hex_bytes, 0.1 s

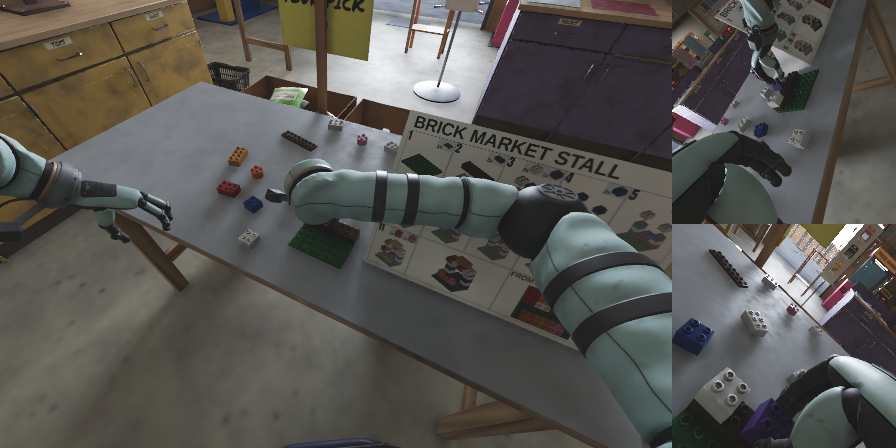R -2 434 389, -5 99 9, 44 -6 90, 26, tips 13 19 104, 16 57 105, 4 58 105. L -327 379 298, 0 100 0, -87 0 -49, 51, tips 13 -7 104, 18 -71 105, 3 -71 105. Base. Camera 1271, 1 77 64, 100 -2 0

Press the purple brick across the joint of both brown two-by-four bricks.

7FF7F87F97B285181BDE38008008008008008008008008008008008008008008005E2800800800800800800800800800800800800
